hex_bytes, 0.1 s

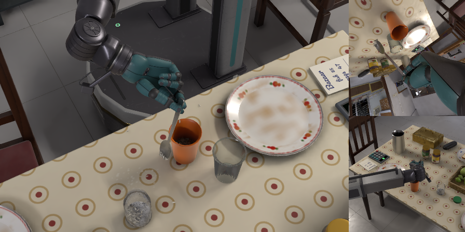R 5 975 681, 65 5 -76, 56 64 52, 0, tips 15 43 121, 22 58 122, 6 52 123, -8 29 64, -17 31 57. Camera 1243, 0 83 56, 100 0 0

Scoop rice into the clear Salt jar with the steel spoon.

76F91579D7CD7CD82CFFF800800800800800800800800800800800800800800800
